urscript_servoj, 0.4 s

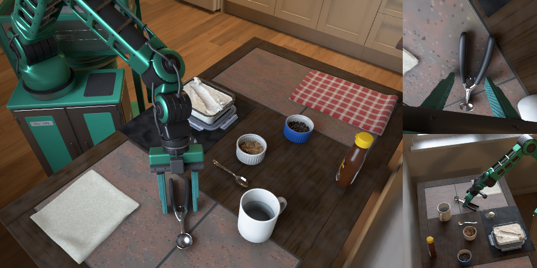R joints -39 42 15 93 31 26 -150, 818 397 779, 39 0 -92, 0 100 0, 67. Camera 1277 411 1506, -70 6 -71, 9 100 0
servoj([-0.6859, 0.7248, 0.2534, 1.6225, 0.5329, 0.4557, -2.6147])
rq_move(122)

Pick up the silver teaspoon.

servoj([-0.6879, 0.7152, 0.2542, 1.6255, 0.5345, 0.4624, -2.6137])
